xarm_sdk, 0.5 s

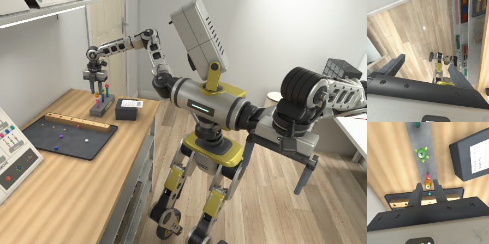R 90 -646 133, 0 0 -100, -51 86 0, 28. L 384 348 374, 0 0 -100, 0 -100 0, 110. Base. Camera 859 404 742, -72 -46 -52, -58 81 10
right.set_servo_cartesian([90.1, -646.4, 133.4, -180.0, -0.2, -149.0])
right.set_gripper_position(219)
left.set_servo_cartesian([384.4, 347.7, 373.9, -180.0, 0.0, 0.0])
left.set_gripper_position(850)
base.move(0.0, 0.0, 0.0)

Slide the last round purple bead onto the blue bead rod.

right.set_servo_cartesian([90.1, -646.4, 147.3, -180.0, -0.2, -149.0])
right.set_gripper_position(218)
base.move(-0.2, 0.0, 0.0)
